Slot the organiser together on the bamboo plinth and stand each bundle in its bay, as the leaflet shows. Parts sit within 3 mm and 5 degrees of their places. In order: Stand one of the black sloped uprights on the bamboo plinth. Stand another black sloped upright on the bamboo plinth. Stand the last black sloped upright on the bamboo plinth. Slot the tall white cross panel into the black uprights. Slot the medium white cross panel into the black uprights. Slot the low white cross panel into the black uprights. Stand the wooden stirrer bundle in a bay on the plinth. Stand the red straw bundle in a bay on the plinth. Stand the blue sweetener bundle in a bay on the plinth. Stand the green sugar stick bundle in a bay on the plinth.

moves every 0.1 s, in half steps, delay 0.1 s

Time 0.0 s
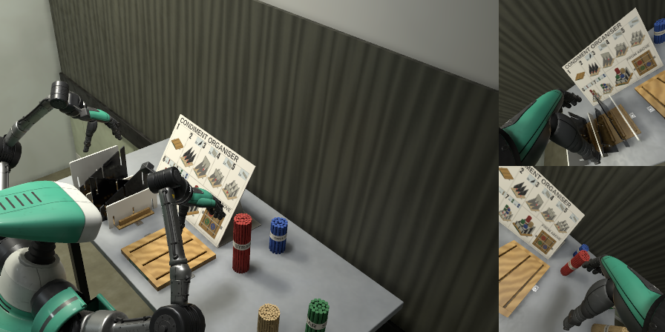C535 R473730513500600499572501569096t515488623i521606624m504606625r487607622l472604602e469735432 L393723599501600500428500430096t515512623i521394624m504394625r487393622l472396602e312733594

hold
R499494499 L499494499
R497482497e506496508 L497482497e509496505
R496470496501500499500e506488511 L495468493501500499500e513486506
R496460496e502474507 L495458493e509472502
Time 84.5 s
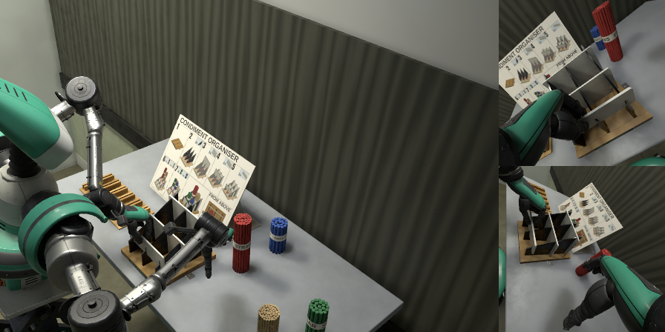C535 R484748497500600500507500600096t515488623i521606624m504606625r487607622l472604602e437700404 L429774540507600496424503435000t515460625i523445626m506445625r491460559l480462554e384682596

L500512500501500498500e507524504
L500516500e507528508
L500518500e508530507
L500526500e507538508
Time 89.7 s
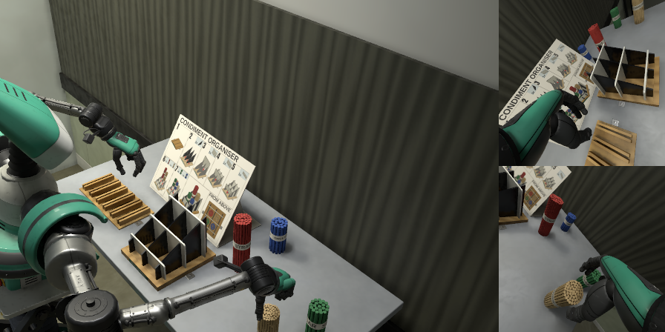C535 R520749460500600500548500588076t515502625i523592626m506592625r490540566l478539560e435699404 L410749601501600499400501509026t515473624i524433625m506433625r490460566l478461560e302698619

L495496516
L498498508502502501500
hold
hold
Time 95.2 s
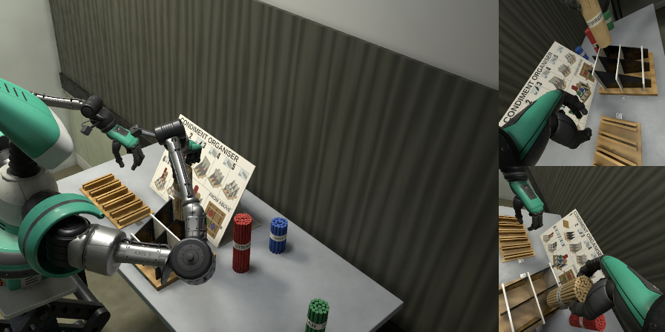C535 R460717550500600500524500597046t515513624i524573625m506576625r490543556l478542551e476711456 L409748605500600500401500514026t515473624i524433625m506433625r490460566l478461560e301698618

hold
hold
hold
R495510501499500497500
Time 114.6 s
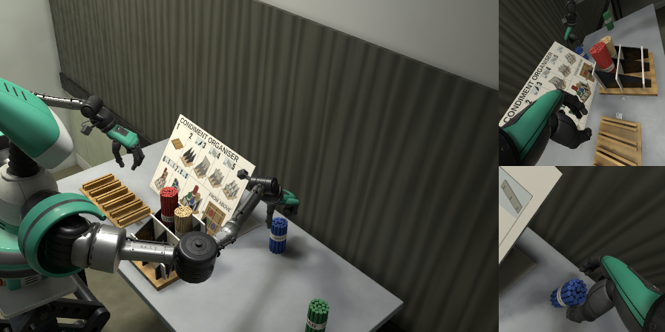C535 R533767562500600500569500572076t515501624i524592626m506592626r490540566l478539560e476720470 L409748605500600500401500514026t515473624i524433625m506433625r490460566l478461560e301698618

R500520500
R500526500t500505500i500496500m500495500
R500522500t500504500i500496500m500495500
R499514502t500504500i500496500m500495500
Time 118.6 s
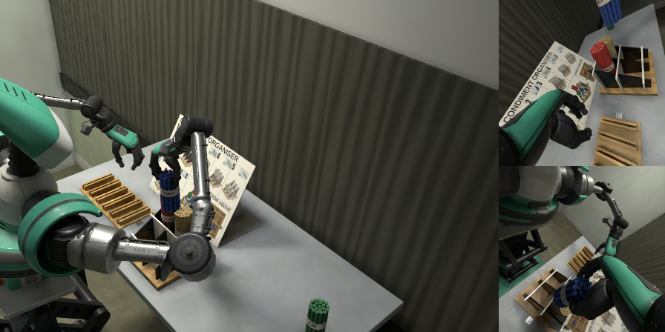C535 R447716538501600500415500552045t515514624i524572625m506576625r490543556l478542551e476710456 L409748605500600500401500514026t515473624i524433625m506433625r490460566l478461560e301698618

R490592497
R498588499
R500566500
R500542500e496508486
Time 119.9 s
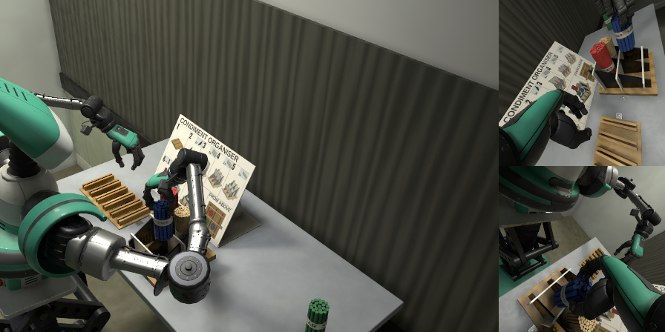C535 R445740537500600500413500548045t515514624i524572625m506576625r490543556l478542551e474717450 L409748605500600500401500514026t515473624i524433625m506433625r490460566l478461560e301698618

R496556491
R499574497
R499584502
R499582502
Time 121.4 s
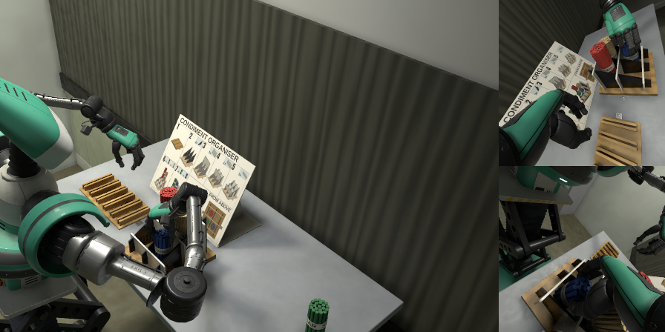C535 R444767536499600500412499548045t515514624i524572625m506576625r490543556l478542551e471725445 L409748605500600500401500514026t515473624i524433625m506433625r490460566l478461560e301698618

R501510498e500494496
R500508500
R500504500
hold
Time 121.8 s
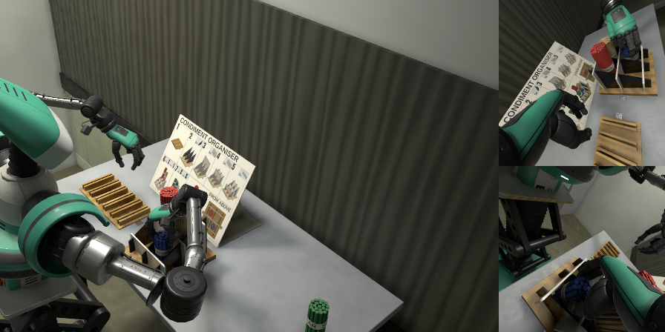C535 R444768536499600500412499548047t515513624i524573625m506576625r490543556l478542551e471724444 L409748605500600500401500514026t515473624i524433625m506433625r490460566l478461560e301698618

hold
Rt500509499i500496499m500496499
Rt500499500i500499500m500499500
Ri500501500m500501500
Rt500499500i500502500m500502500
Rt500499500i500503500m500502500
Rt500498500i500503500m500503500
Rt500492500i500511500m500508500r500498504l500499501
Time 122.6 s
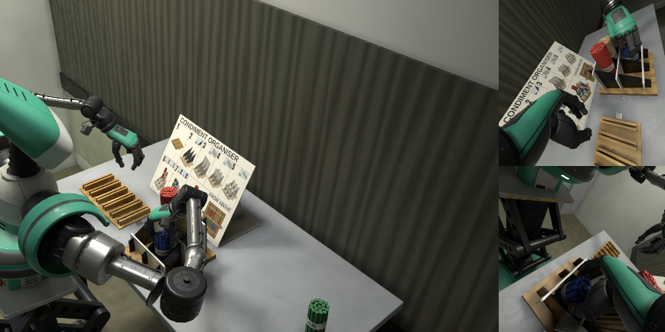C535 R445769536499600500412499548051t515511624i524575625m506579625r490543556l478542551e471724444 L409748605500600500401500514026t515473624i524433625m506433625r490460566l478461560e301698618

Rt500494500i499511500r500499503l501498505
Rt500497500r500498507l500499504
Rt500501500r500500504l500499503
Ri500501500r500500504l500500502
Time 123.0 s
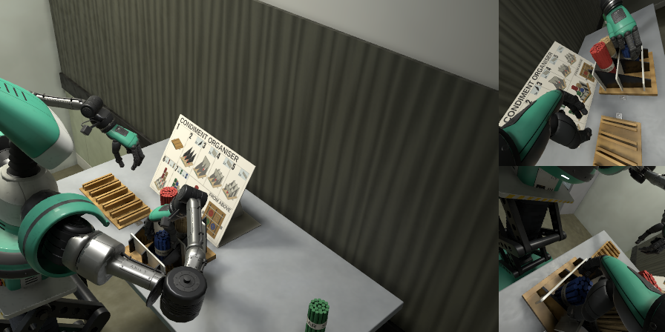C535 R444769536499600500412499548065t515506624i523586625m506586625r490541562l478540555e471724444 L409748605500600500401500514026t515473624i524433625m506433625r490460566l478461560e301698618

Rr500500502
Rr500500502l501500502
Rr500500502
Rr500500502l500500502
R500490500t500495500i500506500m500506500r500499501l500500502
R498474499r500499501
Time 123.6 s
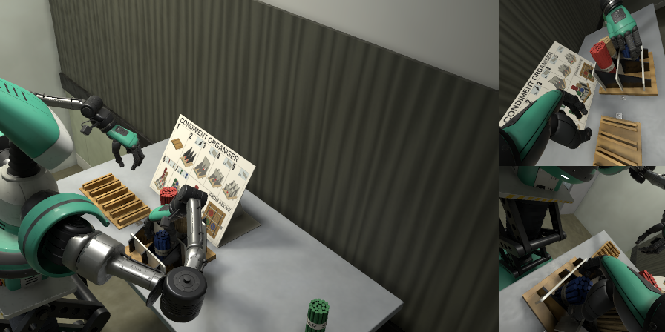C535 R444769536499600500412499548065t515507624i524586626m506586625r490541565l479540558e471724444 L409748605500600500401500514026t515473624i524433625m506433625r490460566l478461560e301698618

R505450496500502500500t500495500
R514424492500508500500
R532418481500518500500
R559436467500532500500
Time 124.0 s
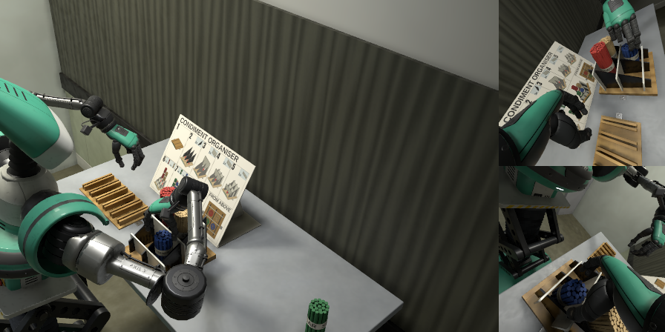C535 R447756535499600501415499552076t515502624i524592626m506592625r490540566l478540559e471719442 L409748605500600500401500514026t515473624i524433625m506433625r490460566l478461560e301698618

R580464454499544502500
R593490448499550502500
R598506446500554500500
R598510446500554500500
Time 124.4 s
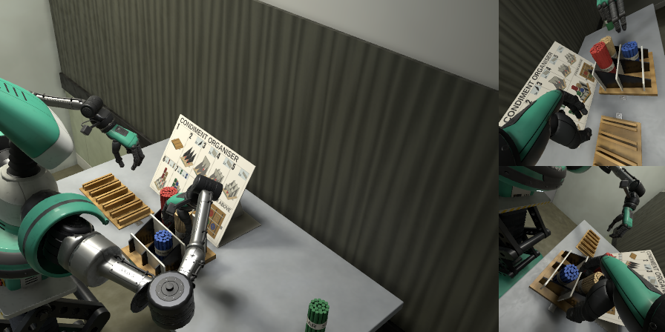C535 R464750525499600501436499577076t515501624i524592626m506592625r490540566l478540559e463712426 L409748605500600500401500514026t515473624i524433625m506433625r490460566l478461560e301698618

R597510448498554499500
R597510448498554499500
R598510446500554500500
R598512446500554500500
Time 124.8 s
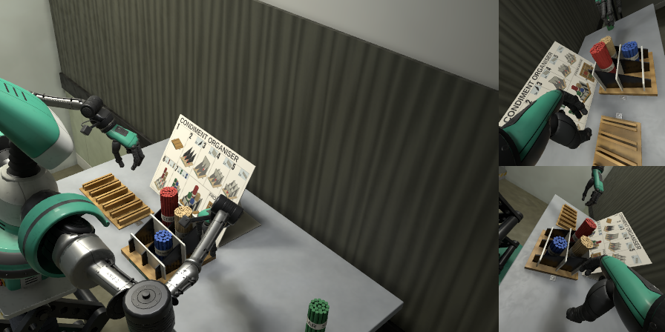C535 R483752514499600501468499595076t515501624i524592626m506592625r490540566l478540559e457708418 L409748605500600500401500514026t515473624i524433625m506433625r490460566l478461560e301698618

R598512446499554497500
R598512446499554497500
R597510448500554500500
R597510448500554500500
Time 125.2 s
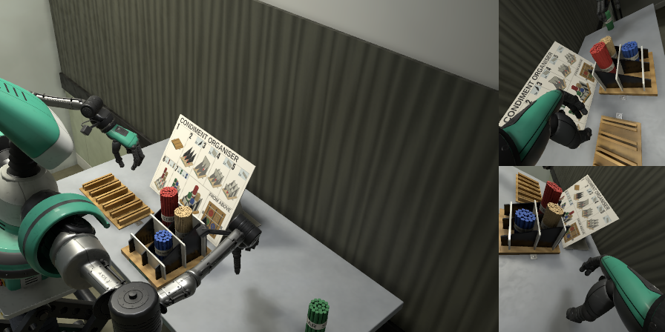C535 R507754501500600501513499599076t515501624i524592626m506592625r490540566l478540559e452704414 L409748605500600500401500514026t515473624i524433625m506433625r490460566l478461560e301698618

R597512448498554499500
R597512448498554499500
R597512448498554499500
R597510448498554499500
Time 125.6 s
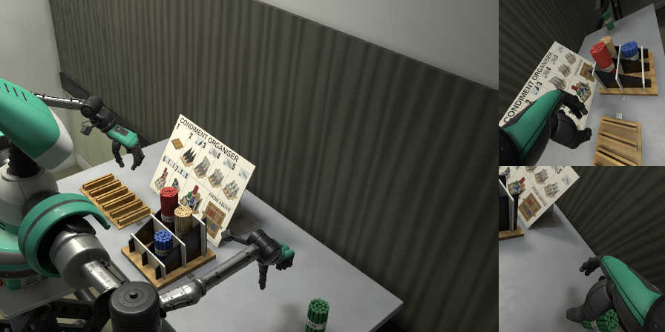C535 R528757489499600501552500586076t515501624i524592626m506592625r490540566l478540559e453705415 L409748605500600500401500514026t515473624i524433625m506433625r490460566l478461560e301698618

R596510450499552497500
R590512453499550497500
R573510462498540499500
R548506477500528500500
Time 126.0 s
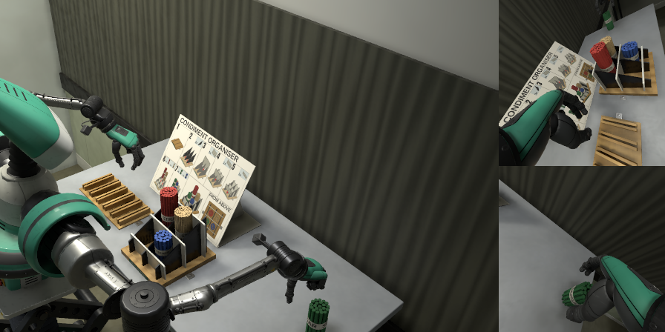C535 R548759477500600500580500560076t515501624i524592626m506592625r490540566l478540559e458710420 L409748605500600500401500514026t515473624i524433625m506433625r490460566l478461560e301698618

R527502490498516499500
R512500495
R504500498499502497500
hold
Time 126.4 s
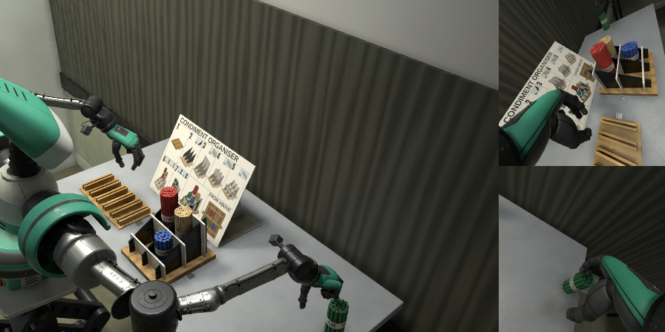C535 R553760475500600500585500552076t515501624i524592626m506592625r490540566l478540559e459711421 L409748605500600500401500514026t515473624i524433625m506433625r490460566l478461560e301698618

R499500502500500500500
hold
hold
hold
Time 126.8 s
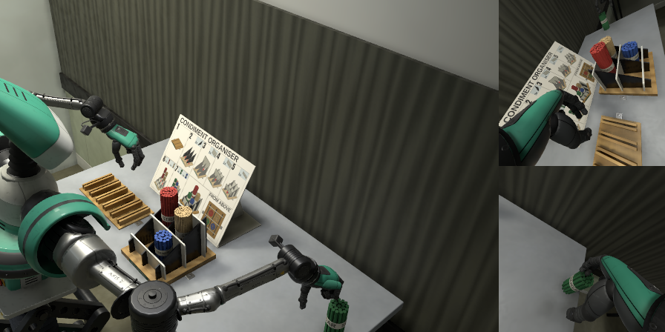C535 R553760475500600500586500552076t515501624i524592626m506592625r490540566l478540559e459711421 L409748605500600500401500514026t515473624i524433625m506433625r490460566l478461560e301698618

R509498501500510500500
R520500502500522500500
R531500506500538500500
R542500508500550500500
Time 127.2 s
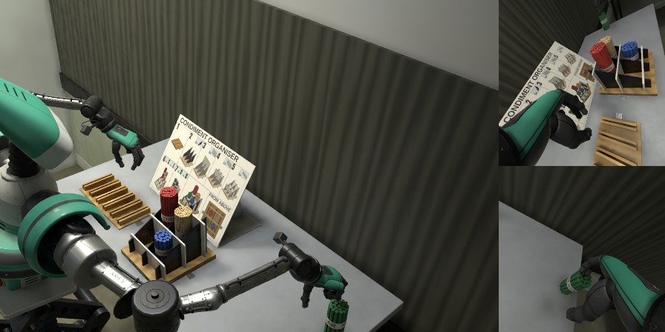C535 R557760475500600500593500537076t515501624i524592626m506592625r490540566l478540559e461713424 L409748605500600500401500514026t515473624i524433625m506433625r490460566l478461560e301698618

R546498508500556500500
R546498508500556500500
R535500507500542500500
R520500505498528499500
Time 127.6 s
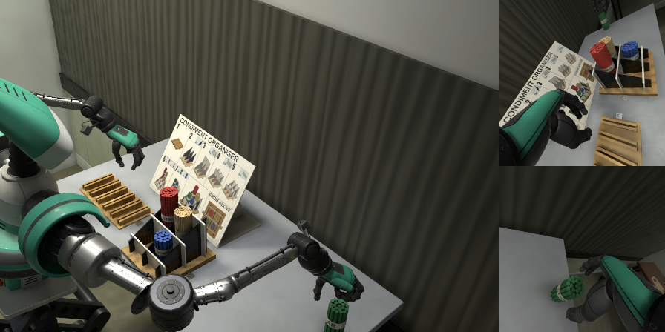C535 R565760477499600501600501503076t515501624i524592626m506592625r490540566l479540559e467717432 L409748605500600500401500514026t515473624i524433625m506433625r490460566l478461560e301698618

R511500502498514499500
R504500500498506499500
hold
R500498500
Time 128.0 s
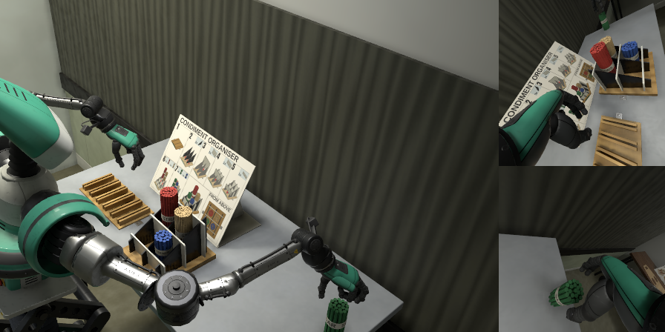C535 R568760477500600500600500493076t515501624i524592626m506592625r490540566l479540559e469719437 L409748605500600500401500514026t515473624i524433625m506433625r490460566l478461560e301698618

hold
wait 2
R503510499t500505500i500496500m500495500
R505522499
R505538499i500496500m500495500
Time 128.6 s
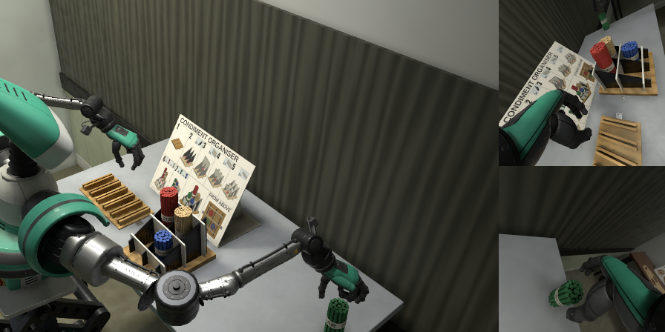C535 R568760477500600500600500494075t515502624i524592626m506591625r490540566l479540559e469719437 L409748605500600500401500514026t515473624i524433625m506433625r490460566l478461560e301698618

R503546499t500504500i500496500m500495500
R500542500t500504500i500496500m500495500
R500528500t500504500i500496500m500495500
R500514500t500504500i500496500m500495500
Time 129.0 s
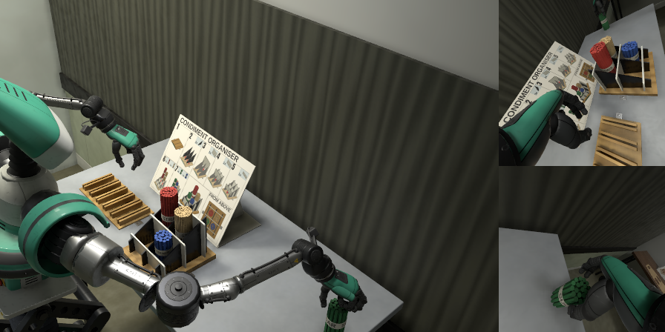C535 R569770477500600500600500494061t515508624i523585626m506583625r490540566l479540559e469721438 L409748605500600500401500514026t515473624i524433625m506433625r490460566l478461560e301698618

Rt500504500i500495500m500495500
Rt500504500i500495500m500495500
Rt500504500i500495500m500495500
Rt500499500i500495500m500495500
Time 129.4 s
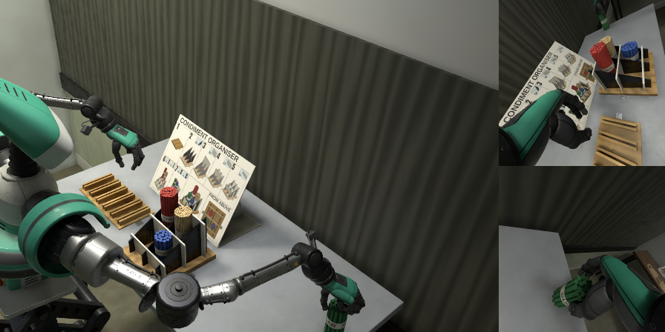C535 R569771477500600500600500494052t515512624i523580626m506578626r490540566l479540559e469722438 L409748605500600500401500514026t515473624i524433625m506433625r490460566l478461560e301698618

Ri500495500m501500500
Ri500495500
R498500499i500495500m500501500
Ri500494500
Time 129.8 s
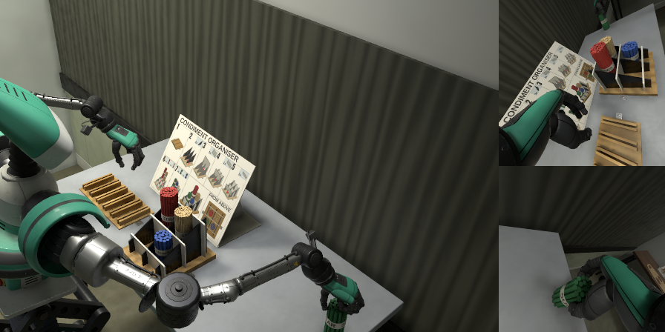C535 R569771477500600500600500494051t515510624i523575626m507577626r490540566l479540559e469722438 L409748605500600500401500514026t515473624i524433625m506433625r490460566l478461560e301698618

Rt500507499i500497499m499496499
Rt501515499i499495499m500493498r500500497l500500498
Rt501521497i499493498m500491497l501500497
R500496500t501518498m500492498r500500497
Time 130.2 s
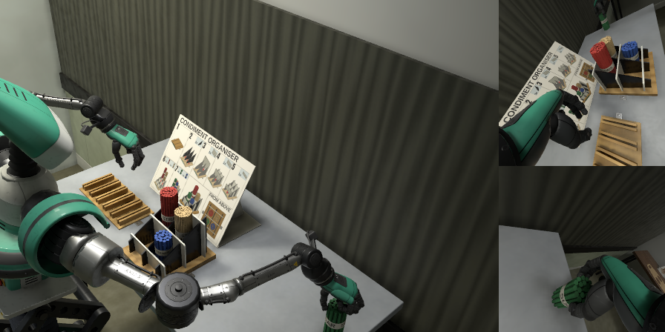C535 R569771477500600500600500494048t515512624i524573625m506576625r490540566l478540559e469722438 L409748605500600500401500514026t515473624i524433625m506433625r490460566l478461560e301698618

R500482500t501519498i499490498m500491498r500500497l501501498
R494464503r500500497l500500498
R469450517500502500500l500500498
R442442531r500500497l500500498
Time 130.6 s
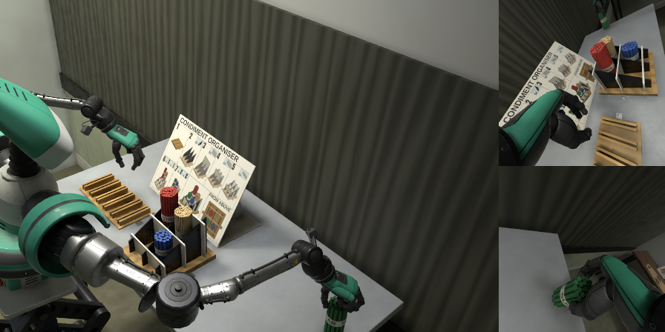C535 R567766477500600500600500493046t515513625i524573625m506576625r490540561l479540555e468720436 L409748605500600500401500514026t515473624i524433625m506433625r490460566l478461560e301698618

R421446540
R411454546r500501497l500501498
R406460550502502501500
R406462550
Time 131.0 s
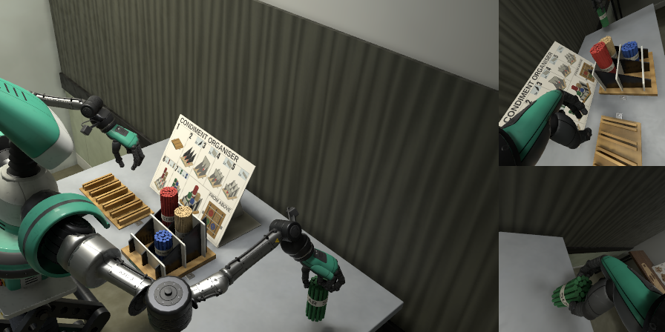C535 R551756487501600500600499492046t515513625i524573625m506575625r490541558l479541553e464715428 L409748605500600500401500514026t515473624i524433625m506433625r490460566l478461560e301698618

R406460550501502503500r499501498l500501498
R408458551
R408460551e504490505
R406462550499502502500r500502499
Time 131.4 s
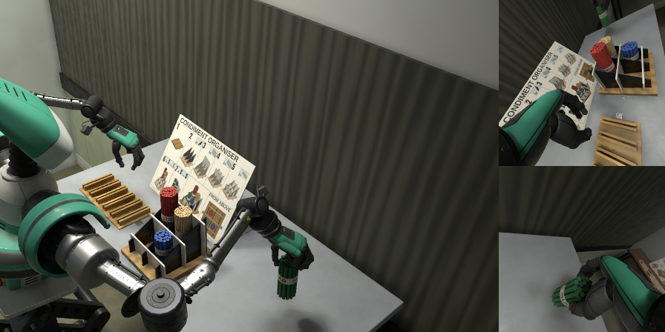C535 R531747498501600500600499491046t515513625i524573625m506575625r490542556l478542551e463713426 L409748605500600500401500514026t515473624i524433625m506433625r490460566l478461560e301698618

R406460550
R406460550
R408458551501502503500
R409460549
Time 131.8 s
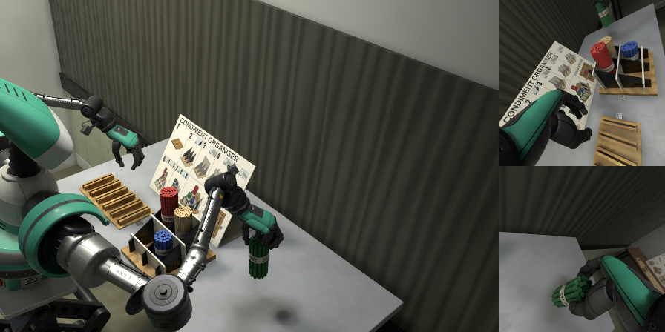C535 R511739508501600500599499490046t515513625i524573625m506575625r490543555l478542551e467714432 L409748605500600500401500514026t515473624i524433625m506433625r490460566l478461560e301698618

R419464543
R429470539e522492545
R434472538499500502500e519460539
R434470538499502502500e515432534
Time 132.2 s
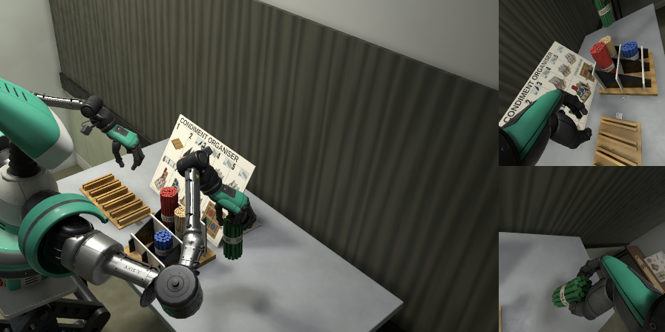C535 R495732518501600501599499489046t515513625i524573625m506575625r490543555l478542551e471711441 L409748605500600500401500514026t515473624i524433625m506433625r490460566l478461560e301698618

R432470537e509418536
R427468538e505416540 Le500504500
R418464542499500502500e500414551
R411460546499502502500e494408561
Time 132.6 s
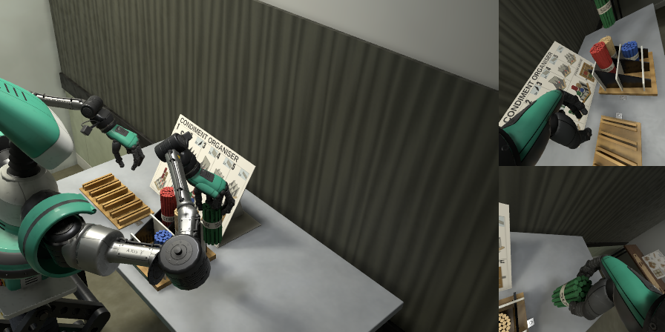C535 R479726526500600500599500488046t515513625i524573625m506575625r490543555l478542551e473693450 L409748605500600500401500514026t515473624i524433625m506433625r490460566l478461560e301699619

R407460548e487410571
R406458550e478414573
R406458550e467414573
R408460551499502502500e451406569
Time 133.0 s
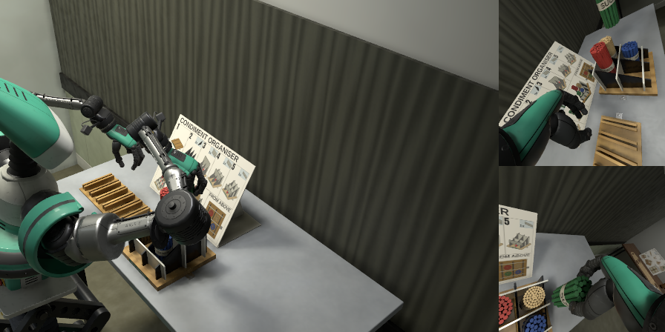C535 R460717537501600500599499487046t515513625i524573625m506575625r490543555l478542551e468674465 L409748605500600500401500514026t515473624i524433625m506433625r490460566l478461560e301699619

R408462551e435404564
R409478549502502501500e427414557
R414506545e442444561
R433536535e465478561
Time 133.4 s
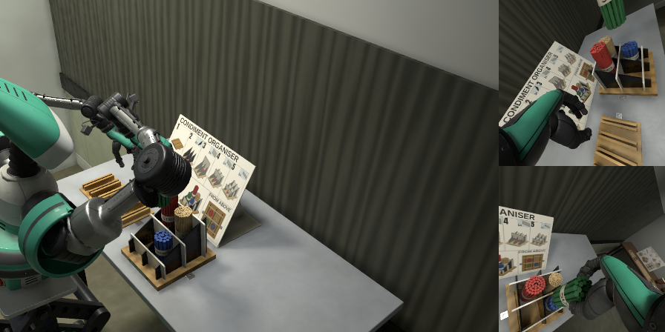C535 R441711547501600500599499484046t515513625i524573625m506575625r490543555l478542551e454657479 L409748605500600500401500514026t515473624i524433625m506433625r490460566l478461560e301699619

R462566522
R485586510
R496590502501500503500
R498578499
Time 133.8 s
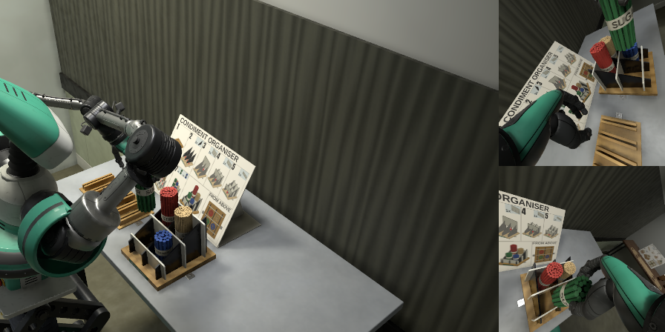C535 R433727552501600500599499485046t515513625i524573625m506575625r490543555l478542551e454660489 L409748605500600500401500514026t515473624i524433625m506433625r490460566l478461560e301699619

R498554499
R497530501
R498516499
Re497498501
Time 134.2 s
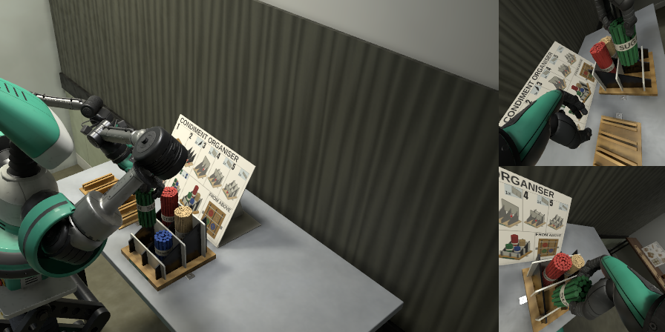C535 R433737552500600500599500484046t515513625i524573625m506575625r490543555l478542551e456662492 L409748605500600500401500514026t515473624i524433625m506433625r490460566l478461560e301699619

hold
R500498500
hold
hold
hold
